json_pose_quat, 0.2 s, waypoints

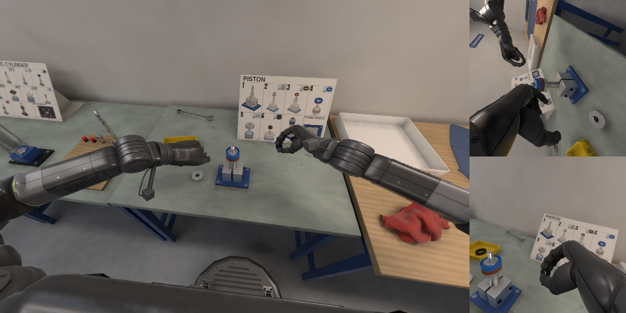R 481 -106 207, 21 54 -82, 95 8 29, 11, tips 15 33 124, 23 57 125, 6 61 125, -10 43 56, -22 42 51. L 432 179 165, 63 7 -77, -11 99 0, 43, tips 15 -7 124, 15 -86 126, 6 -44 75, -10 -40 66, -22 -39 60. Base. Head 6 50. Camera 74 8 640, 62 6 -78, 10 -100 0
{"right": {"position": [0.481, -0.106, 0.207], "rotation": [0.101, -0.615, -0.728, -0.286], "gripper": 0.011, "thumb": [0.015, 0.033, 0.124], "index": [0.023, 0.057, 0.125], "middle": [0.006, 0.061, 0.125], "ring": [-0.010, 0.043, 0.056], "little": [-0.022, 0.042, 0.051]}, "left": {"position": [0.432, 0.179, 0.165], "rotation": [0.336, -0.053, 0.940, 0.018], "gripper": 0.043, "thumb": [0.015, -0.007, 0.124], "index": [0.015, -0.086, 0.126], "middle": [0.006, -0.044, 0.075], "ring": [-0.010, -0.040, 0.066], "little": [-0.022, -0.039, 0.060]}, "base": [0.000, 0.000, 0.000], "head": [0.098, 0.879]}

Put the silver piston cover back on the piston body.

{"right": {"gripper": 0.000, "thumb": [0.016, 0.048, 0.119], "index": [0.022, 0.052, 0.124], "middle": [0.006, 0.051, 0.121], "ring": [-0.011, 0.043, 0.056]}, "left": {"position": [0.433, 0.201, 0.117], "rotation": [0.327, -0.045, 0.944, 0.015], "little": [-0.021, -0.039, 0.059]}}
